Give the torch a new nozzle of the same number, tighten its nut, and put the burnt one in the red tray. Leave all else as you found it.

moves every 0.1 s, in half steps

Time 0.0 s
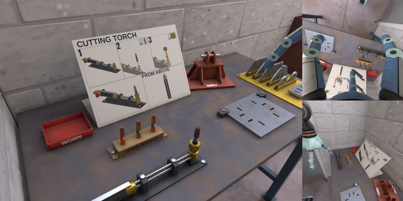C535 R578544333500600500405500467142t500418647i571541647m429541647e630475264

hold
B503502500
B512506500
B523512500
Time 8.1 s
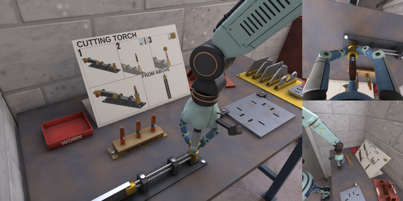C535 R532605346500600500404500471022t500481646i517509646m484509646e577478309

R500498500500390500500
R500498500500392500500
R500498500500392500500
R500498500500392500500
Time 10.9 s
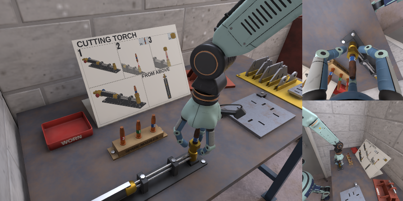C535 R532604346500600500443500418035t500475646i522512646m478513647e578477309

R500500500500610500500t500499500
R500500500500610500500
R500500500500610500500
R500500500500608500500
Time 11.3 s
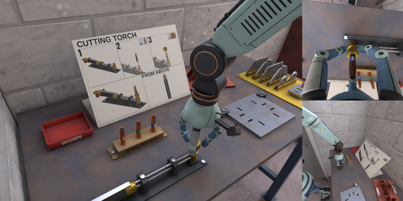C535 R533604346500600500400500498036t500474646i523513647m477513647e578477309

R500500500500610500500
R500500500500610500500
R500500500499610502500
R500500500499608502500
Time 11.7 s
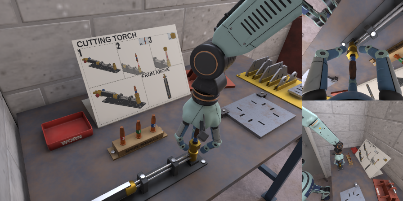C535 R532604346500600500424500565037t500474646i523513647m477513647e578477309

R500500500500610500500
R500500500500610500500
R500500500500608500500
R500500500500610500500
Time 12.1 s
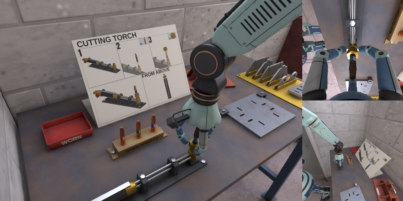C535 R532604346500600500508500600037t500474646i523513647m477513647e578477309

R500500500500610500500
R500500500500610500500
R500500500500608500500
R500500500500608500500
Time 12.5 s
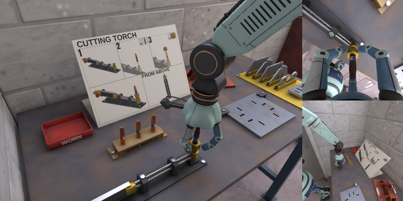C535 R532604346500600500573500569037t500474646i523513647m477513647e578477309

R500500500500608500500
R500500500500600500500
R500500500500564500500
hold
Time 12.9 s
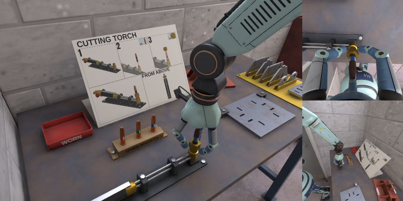C535 R532604346500600500600500507037t500474646i523513647m477513647e578477309

R500500500500504500500
hold
hold
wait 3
R500502500
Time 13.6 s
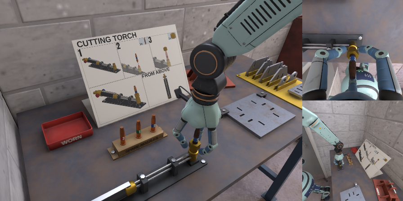C535 R532604346500600500600500506037t500474646i523513647m477513647e578477309

hold
hold
hold
R500500500500498500500t500505500i496498500m504497500
hold
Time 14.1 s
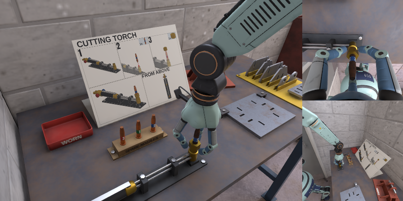C535 R532604346500600500600500507033t500476647i521512647m479512647e578477309

R500500500500498500500t500505500i496498500m504497500
R500500500500492500500t500505500i496497500m504498500
R500500500500470500500t500505500i496497500m504498500
R500500500500444500500t500501499i498499499m502499499
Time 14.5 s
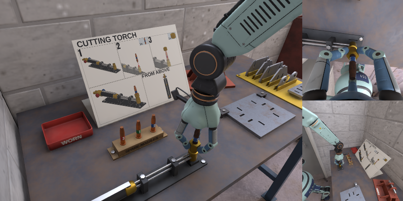C535 R532604346500600500599500517025t500480647i518510647m482510647e578477309

R501500498500418500500t500505497i494496496m507496496
R501500498500398500500t500509496i489493494m512494494
R500498500500392500500t500510495i488492493m513494493
R500498500500390500500m512494494
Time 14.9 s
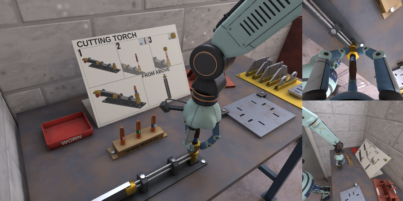C535 R532605346500600500555500584022t500481646i517510646m484509646e578477309

R500498500500390500500t500509496
R500498500500390500500
R500498500500390500500
R500496500500388500500
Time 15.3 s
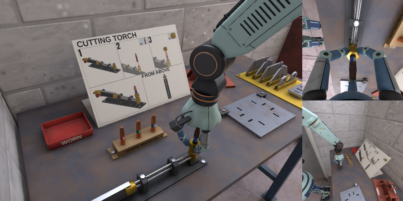C535 R533605346500600500474500597022t500481646i517510646m483509646e578477309

R500498500500388500500
R500498500500390500500
R500496500500388500500
R500498500500390500500
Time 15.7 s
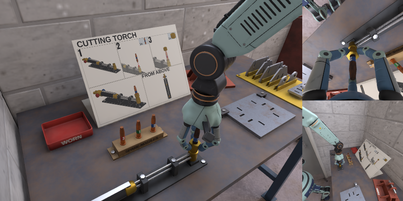C535 R533605346500600500411500545022t500481646i516510646m483509646e578477309

R500498500500390500500i489491494
R500498500500390500500
R498498499500390500500
R501498498500390500500
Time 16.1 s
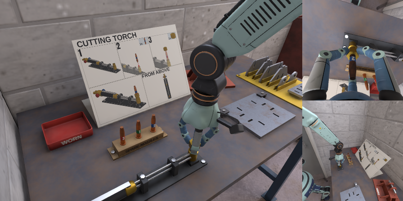C535 R532605346500600500404500474022t500481646i517510646m483509646e578477309

R501498498500390500500
R500498500500390500500
R500498500500390500500
R501498498500388500500
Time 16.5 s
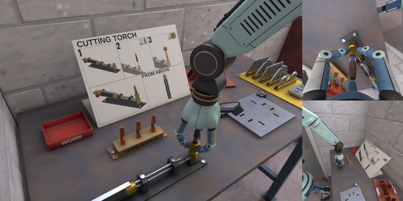C535 R532604346500600500465500406022t500481646i517510646m483509646e578477309

R501498498500390500500
R500498500500390500500
R500498500500390500500
R500498500500396500500
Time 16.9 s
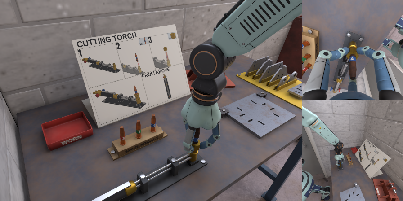C535 R532604346500600500546500411022t500481646i517510646m483509646e578477309

R500498500500436500500
hold
hold
hold
Ri490491494m512495494
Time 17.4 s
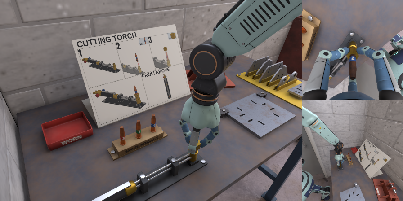C535 R532604346500600500562500421022t500481646i517510646m483509646e578477309

hold
R500496500
hold
hold
R500496500502502501500t500507497i492493496m509496496
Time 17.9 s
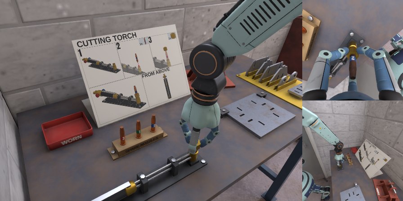C535 R532604346500600500561500421022t500481646i517509646m484509646e578477309

R500496500502510501500t500502499i497498499m503499499
R500496500500536500500t500499500i501501500m499500500
R500498500498564499500t500497500i502502500m497501500
R500498500500588500500t500495500i503503500m496502500
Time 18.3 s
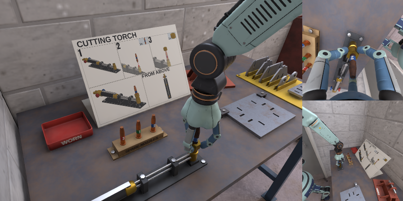C535 R532604346500600500538500408026t500479646i519510646m482511646e578477309

R501500498500604500500
R501500498500612500500t500498500m497501500
R500500500500614500500t500499500
R500500500500612500500t500499500i501501500m498501500
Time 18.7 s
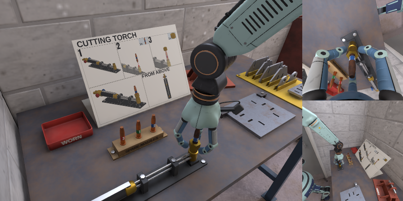C535 R532604346500600501448500414033t500475646i521512646m479512646e578477308

R500500500500612500500
R500500500500612500500t500499500i501501500
R500500500500612500500
R500500500499614502500i501500500
